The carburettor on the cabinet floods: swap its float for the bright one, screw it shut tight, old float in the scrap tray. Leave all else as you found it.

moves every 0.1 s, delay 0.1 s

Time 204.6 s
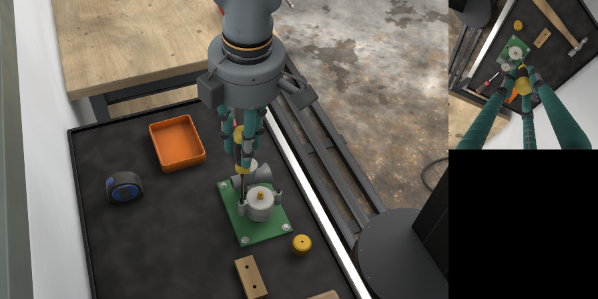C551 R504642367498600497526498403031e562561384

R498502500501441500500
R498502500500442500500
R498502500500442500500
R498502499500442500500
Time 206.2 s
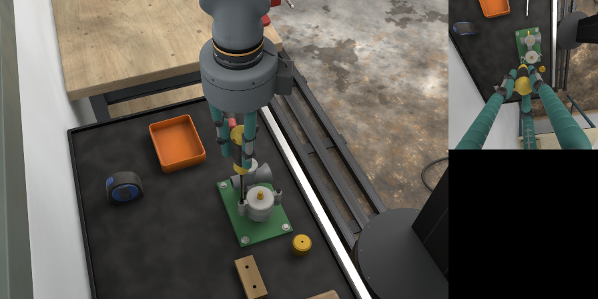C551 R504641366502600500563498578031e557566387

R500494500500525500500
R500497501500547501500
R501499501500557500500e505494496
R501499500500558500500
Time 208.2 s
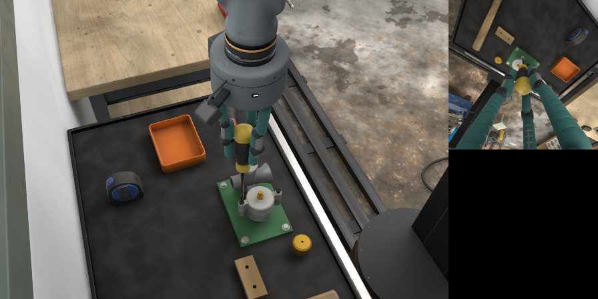C551 R505640366497600502400497500031e564566378

R499500499500559500500
R500500499500555500500
R500504500500533500500
R500507500500508500500
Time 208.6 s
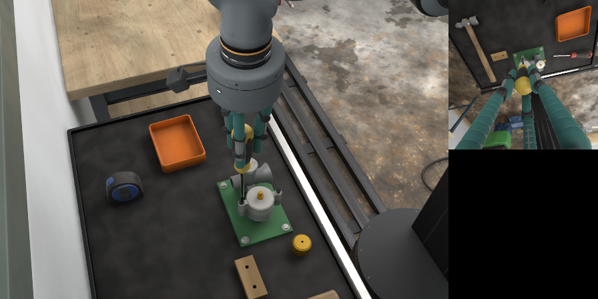C551 R504641366499600502434498575031e562572377

R500506500500477500500
R501503500500453500500e504494500
R501502501500443500500
R501502501500442500500
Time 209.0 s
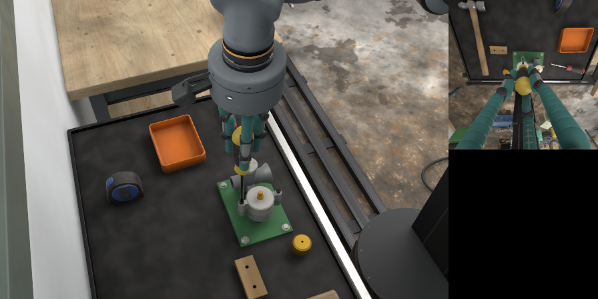C551 R505642366498600502408497538031e563571377

R500502501500441499500
R499502501500441499500
R499502501500442499500
R500502501500442500500
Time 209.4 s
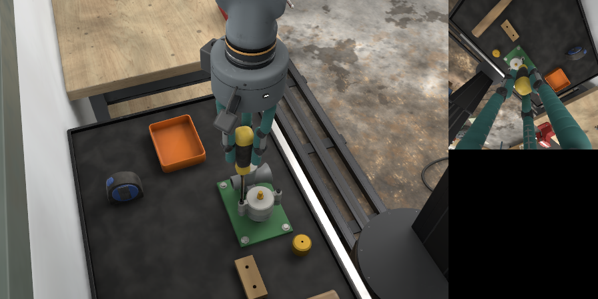C551 R505642366497600500418498443031e564565379

R500502501500441500500
R499502501501441500500
R498502501501441499500
R498502501500441499500
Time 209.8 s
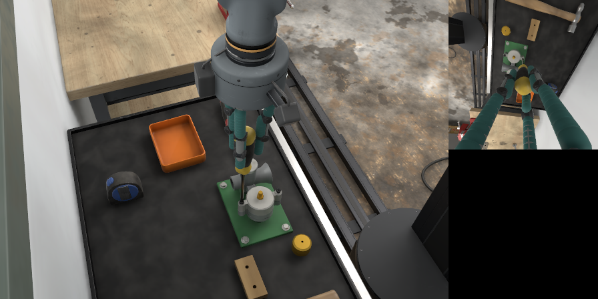C551 R505641366498600499493498400031e563562382

R498502501500442500500
R499502501500442500500
R498502500500442500500
R498502500500441500500
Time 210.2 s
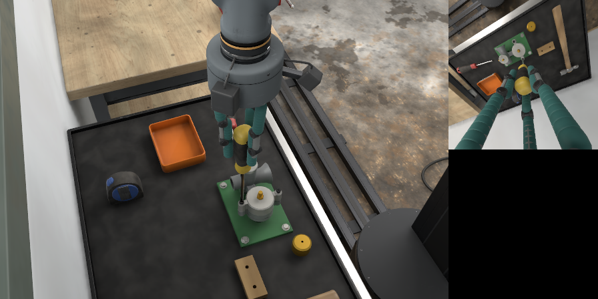C551 R504641367499600497565498424031e561561384

R498502499500442500500
R499502499500442500500
R499502499500442500500
R499502499500442500500
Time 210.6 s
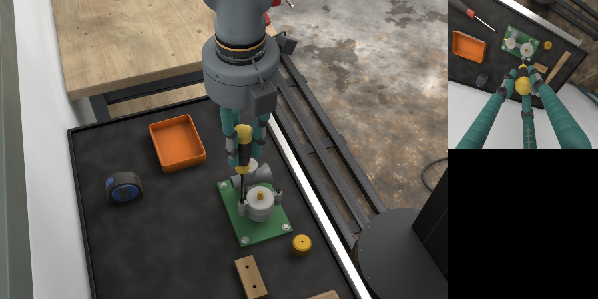C551 R504641366502600499599499514031e558564387

R499502499500442500500
R499502499500446500500
R500502499500466500500
R500502499500488500500
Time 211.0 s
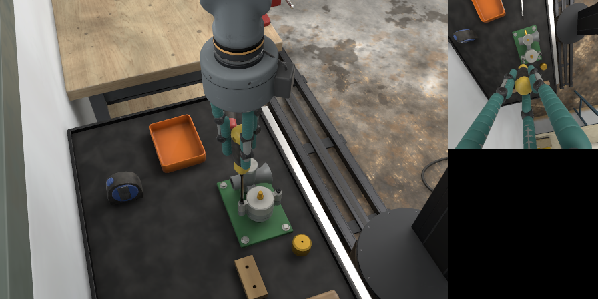C551 R504641366502600500565499576031e557565387

hold
hold
R499498500
R499495500500505500500
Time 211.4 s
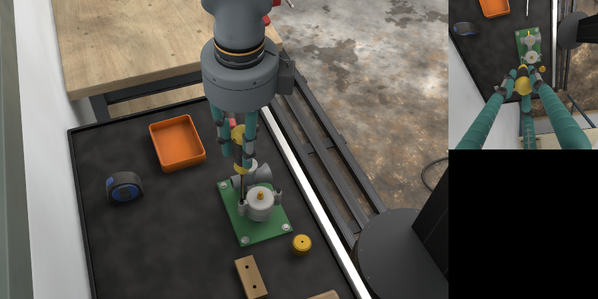C551 R504641366502600500563498578031e557565387

R500495500500525500500
R501497501500547500500e504495496
R501498501500557500500
R501499500500559500500
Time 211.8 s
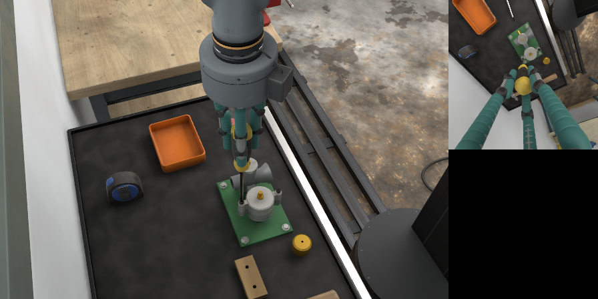C551 R504640366502600499596498529031e558564386

R501500500501558500500
R501500502500558500500
R500500501500558500500
R501500500500558500500
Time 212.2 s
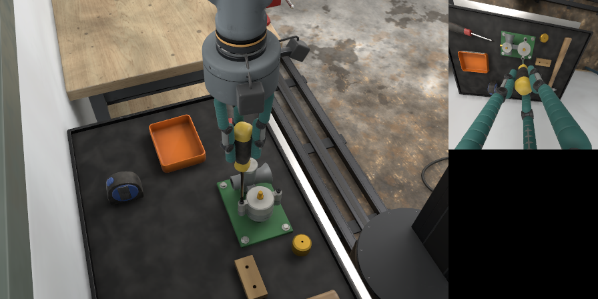C551 R504640367501600497583498444031e560562385

R501500500500558500500
R501499500500558500500
R501499500501558500500
R501499500501559500500
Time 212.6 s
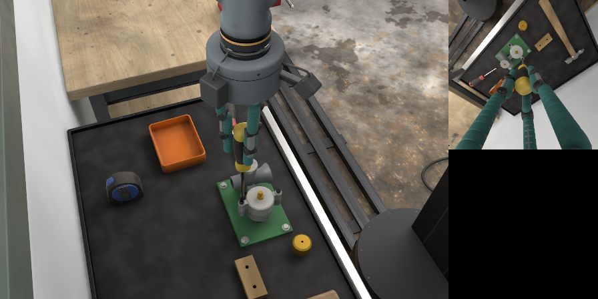C551 R504640367499600498509498400031e562561383

R501500499500559500500e506507491
R501500499500558501500
R501500499501558500500
R500500499501558500500
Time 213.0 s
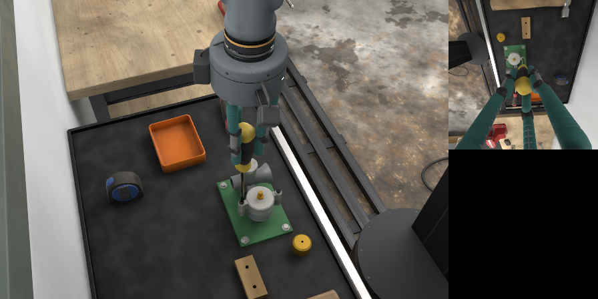C551 R505640366497600500429498430031e564564379

R499501500500559500500
R499500499500559500500
R500499499500558500500
R500499499500558501500
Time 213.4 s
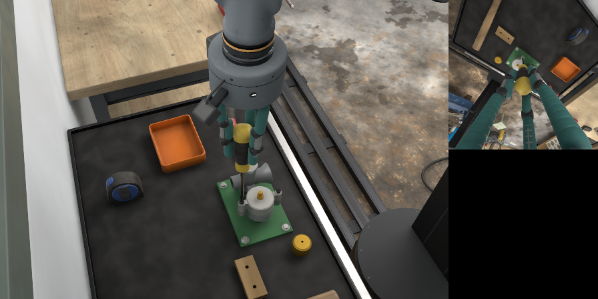C551 R504640366498600501400498501031e564567378

R499500500500558500500
R499501499500555500500
R499505500501534500500
R500507500500507500500e500508498
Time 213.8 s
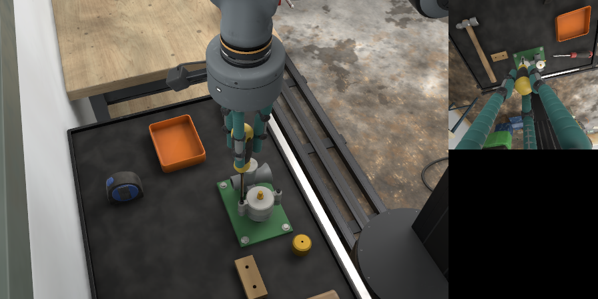C551 R504640366499600502432498573031e562572377

R501505500500477500500
R501503500500453500500
R501502500500443500500
R500502501500441499500
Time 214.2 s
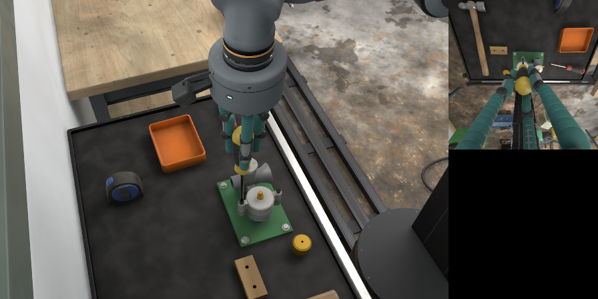C551 R505641366497600502404497527031e564570377

R500502501501442499500
R500502501501442500500
R500502501500442500500
R499502502500442499500e498496506
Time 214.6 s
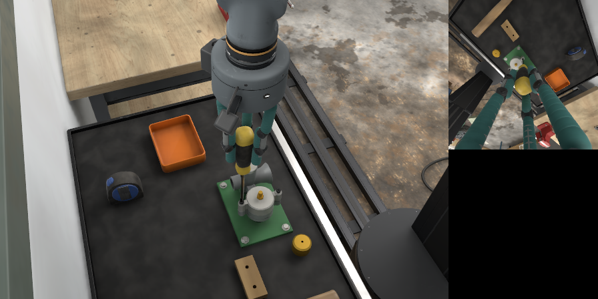C551 R505641366497600500412497452031e565566378

R498502501500441499500
R499502501500442500500
R499502501500442500500
R499502501500442500500
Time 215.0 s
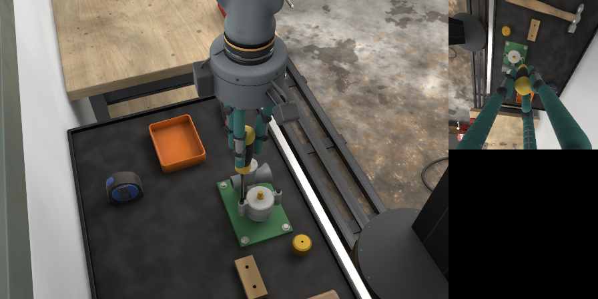C551 R505641366498600498493498400031e563563381

R498502500501442500500
R498502500500441500500
R498502500500442500500
R498502500500442500500
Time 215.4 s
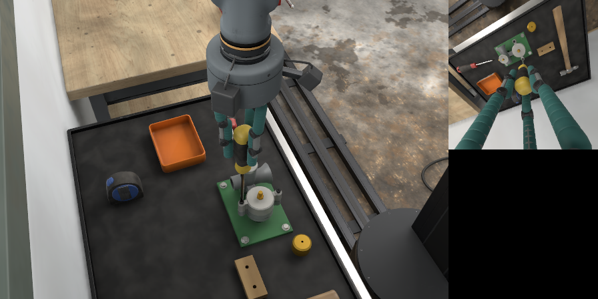C551 R504641367500600498573498432031e561562384

R498502499500441500500
R498502499500442500500
R499502499500443500500
R499502499500442500500
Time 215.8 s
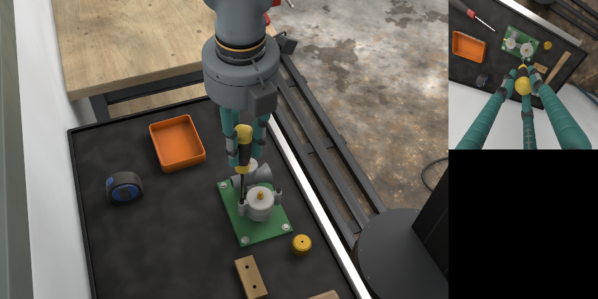C551 R504641366501600499600499503031e559563386

R499502499500441500500
R499502499500445500500
R499502500500466500500
hold
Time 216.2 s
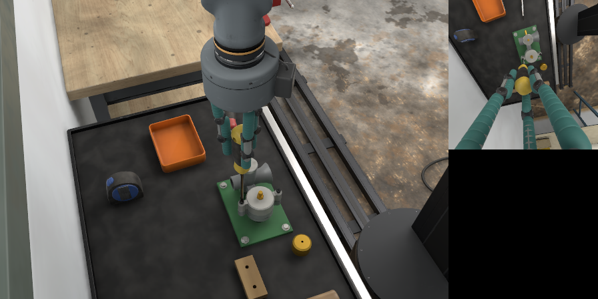C551 R504641366502600500564499577031e557565387

R499502500500499500500
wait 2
R499498500
R499495500500505500500
R500494500500525500500
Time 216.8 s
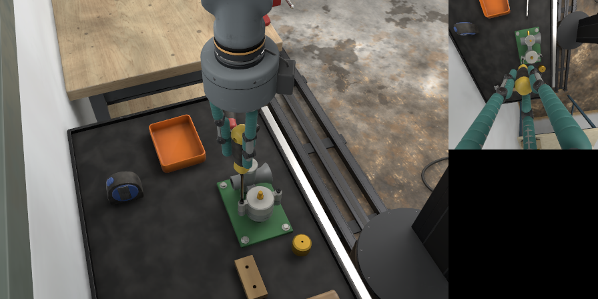C551 R504641366502600500564499577031e557565387

R501497501500547500500
R501499501500557500500e504496496
R501500501500559500500
R501500500500558500500
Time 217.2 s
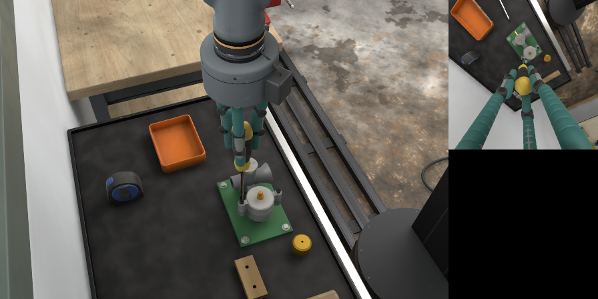C551 R504640366502600499598499518031e559563386

R501500500500558500500
R501499501500558500500
R501499501500559500500
R501500500500559500500
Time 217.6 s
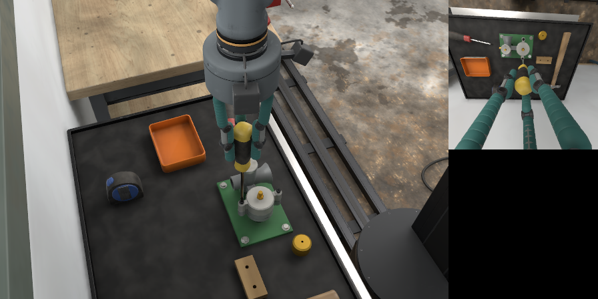C551 R504640367500600497576498435031e561562384

R501500499500558500500e507502492
R501500499500558500500
R501500499501558500500
R501500500501558500500
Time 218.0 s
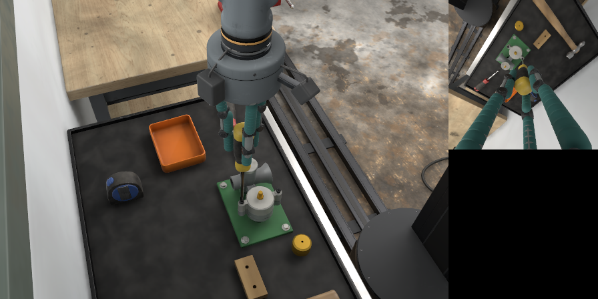C551 R505640366498600498498498400031e563563381

R500499500500558500500
R500499499500558500500
R500500499500559500500
R500500499500558501500e501512492
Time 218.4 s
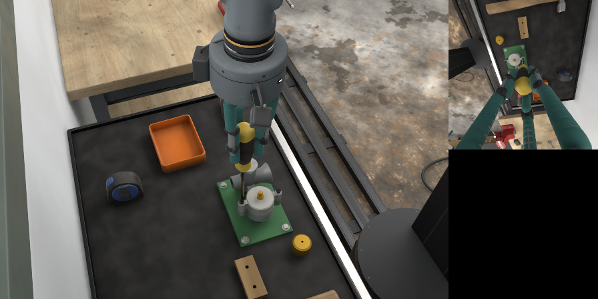C551 R505640366498600500421498438031e564565379

R500500499500559500500
R500500499501559500500
R499500500501559500500
R499500500500558500500
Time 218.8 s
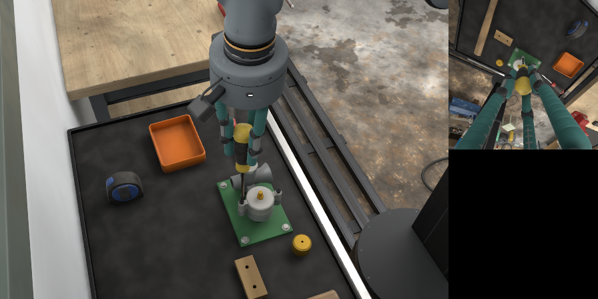C551 R505640366498600502401498511031e564570377

R499501500500554500500
R500504500500534500500
R500507500500508500500
R500506500500477500500
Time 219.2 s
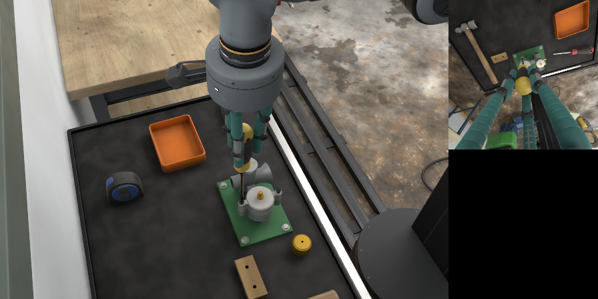C551 R504641366499600502434498575031e562575376

R501503500500453500500
R501502500500442500500
R501502501501441500500e504490501
R500502501501441500500
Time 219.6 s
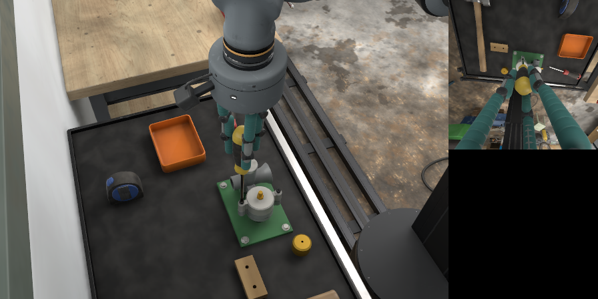C551 R505641366497600501401497516031e564570377

R500502501500442499500
R499502501500441499500
R499502501500441499500
R500502501500442500500
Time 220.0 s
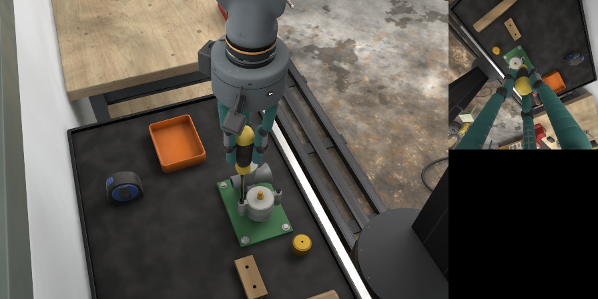C551 R505641366497600500418498442031e564566378

R500502501500442500500
R499502501500441500500
R498502501500441499500e494500506
R498502501500441499500
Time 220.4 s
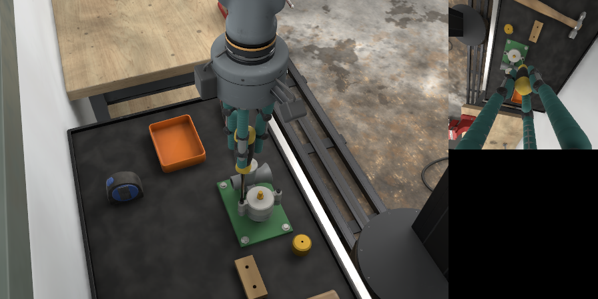C551 R505641366497600498493498400031e564562381

R499502500500441500500
R499502500500441500500
R499502500500442500500
R499502499500442500500
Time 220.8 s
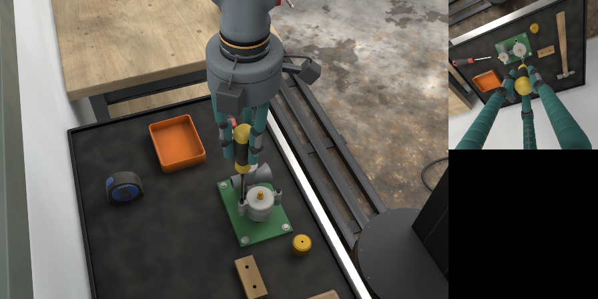C551 R504641367500600498580498441031e560562384

R499502499500442500500
R499502499500441500500
R499502499500442500500
R499502499500442500500
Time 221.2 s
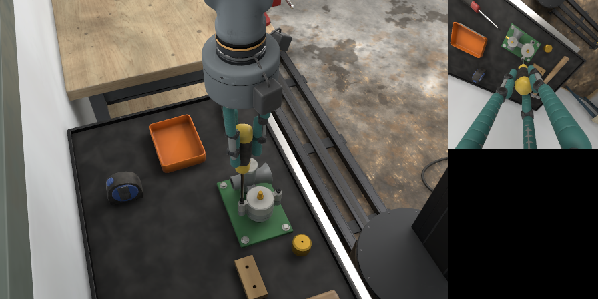C551 R504641366501600499597499525031e558563386

R499502499500445500500
R500502500500466500500
R500502500
hold
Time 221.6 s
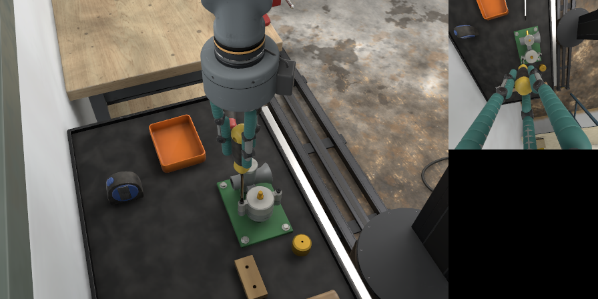C551 R504641366502600500564499577031e558564386

hold
R499498500
R499495500500504500500
R500495500500525500500
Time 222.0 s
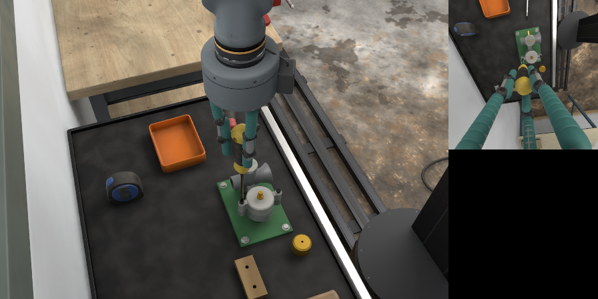C551 R504641366502600500563499577031e558564386

R501497501500547500500
R501499501500556500500
R501499500500558500500e504498494
R501500501500558500500
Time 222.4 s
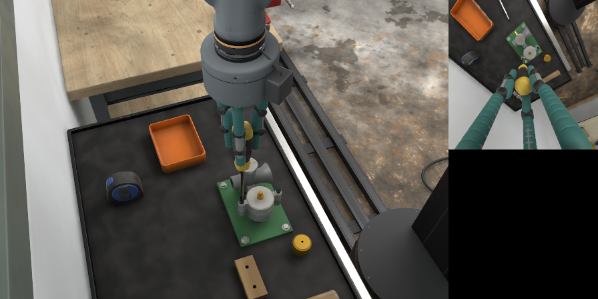C551 R504640366501600499596499529031e558563386

R501500500500558500500
R501499500500559500500
R501499501500558500500
R501500500500558500500
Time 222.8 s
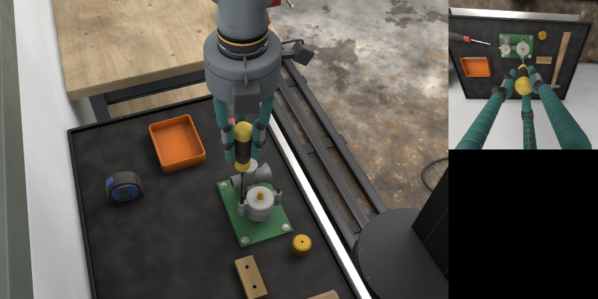C551 R504640367500600497576498435031e561562384

R501500499500558500500
R501500499501559500500e505505491
R500500500501558500500
R500500499500559500500
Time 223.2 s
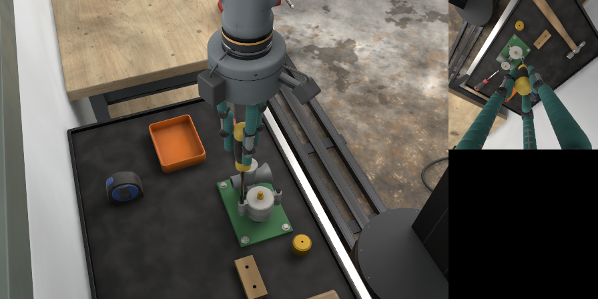C551 R505640366498600498498498400031e563563381

R501500499500559500500
R500500500500558500500
R500499499500558501500e502511492
R500499499500559500500
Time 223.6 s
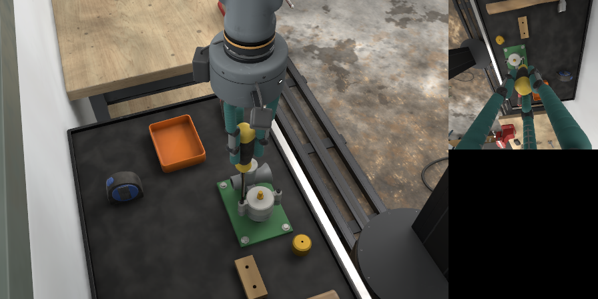C551 R505640366498600499429498430031e564565379

R500500499501559500500
R499501500501558500500
R499500500500558500500
R499500499500559500500
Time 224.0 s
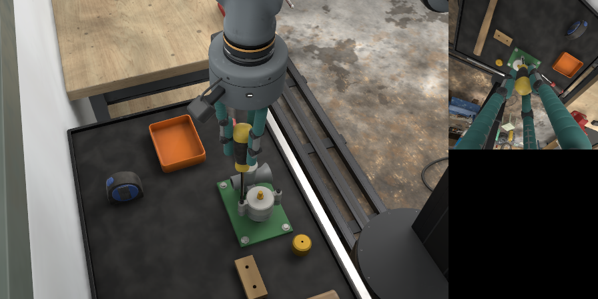C551 R504640366498600502402498522031e563572377

R499501499500555500500
R500504500500533500500
R500507500500507500500
R501505500500477500500e503501499
